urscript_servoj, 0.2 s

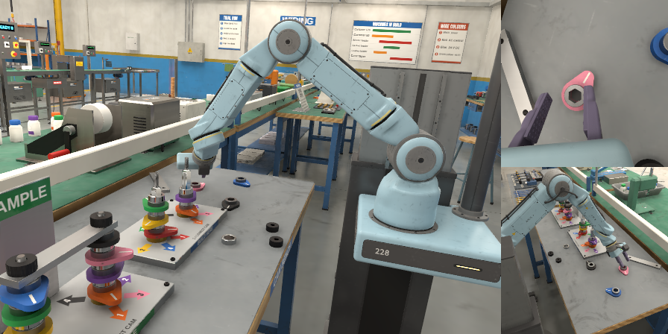R joints 84 48 -3 100 -80 42 -65, -11 -590 50, -57 -30 -77, -47 88 0, 47. Torso joints 495. Camera 1038 -144 404, -93 -26 -27, -28 96 6
servoj([1.4605, 0.8377, -0.0567, 1.7373, -1.4029, 0.7348, -1.1332])
rq_move(88)
set_torso([0.495])

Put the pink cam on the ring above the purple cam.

servoj([1.4680, 0.8658, -0.0481, 1.7345, -1.4402, 0.7300, -1.0880])
